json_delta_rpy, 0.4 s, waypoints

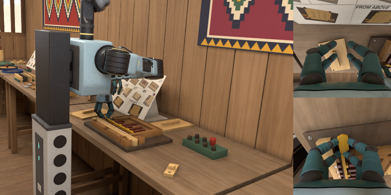R 220 118 848, 1 -6 -100, 99 -12 2, 17, tips 18 -14 129, 19 19 130, -19 10 131, -19 -9 131. L 383 298 935, 0 0 -100, -1 -100 0, 25, tips 19 21 131, 19 -21 131, -19 -20 131, -19 21 132. Base. Camera -548 -1253 1313, 59 78 -22, 80 -59 6

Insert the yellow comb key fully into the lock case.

{"right": {"position": {"x": 0.2, "y": -1.7, "z": -1.1}, "rotation": {"roll": -0.1, "pitch": 0.0, "yaw": 0.0}, "grip": 0.07, "thumb": {"thumb_x": 0.0, "thumb_y": -1.1, "thumb_z": 0.1}, "index": {"index_x": 0.0, "index_y": 1.1, "index_z": 0.0}, "middle": {"middle_x": 0.0, "middle_y": 1.1, "middle_z": 0.0}, "ring": {"ring_x": 0.0, "ring_y": -1.1, "ring_z": 0.0}}, "left": {"position": {"x": 0.0, "y": -0.1, "z": 0.0}, "rotation": {"roll": 0.1, "pitch": 0.0, "yaw": 0.0}, "thumb": {"thumb_x": 0.0, "thumb_y": 0.2, "thumb_z": 0.0}, "index": {"index_x": 0.0, "index_y": 0.1, "index_z": 0.1}, "middle": {"middle_x": 0.0, "middle_y": -0.1, "middle_z": 0.0}, "ring": {"ring_x": 0.0, "ring_y": -0.1, "ring_z": 0.0}}, "base": {"forward": -0.1, "left": -0.1, "turn_left": 0.0}}
